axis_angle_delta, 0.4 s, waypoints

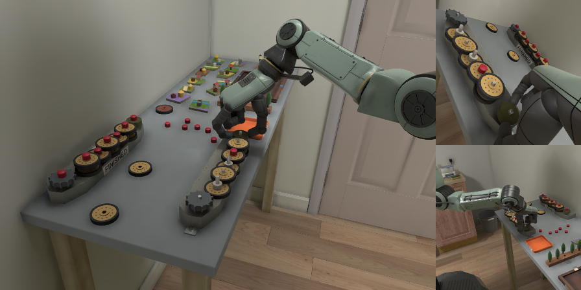R 582 -88 774, 0 0 -100, 64 77 0, 22, tips 22 28 129, 23 84 130, 8 54 76, -13 52 67. Base. Camera 185 562 1198, 50 -70 -51, -80 -59 3

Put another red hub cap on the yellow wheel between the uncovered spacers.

position: 0.0 0.0 0.0; gripper: 2.8; thumb: 0.0 -0.4 0.0; index: 0.0 0.4 0.0; middle: 0.0 -0.1 0.6; ring: 0.0 -0.2 0.6
